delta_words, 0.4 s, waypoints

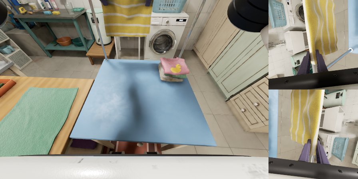R 70 81 639, -3 64 77, 5 -77 64, 19. L -152 80 650, 10 65 76, -1 76 -65, 19. Base. Head 0 52. Camera 1228, 0 79 61, 100 0 0

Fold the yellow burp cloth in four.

R up 7 near 7 tipaway 0 close 5 L up 8 near 6 tipaway 0 close 5 B500500500
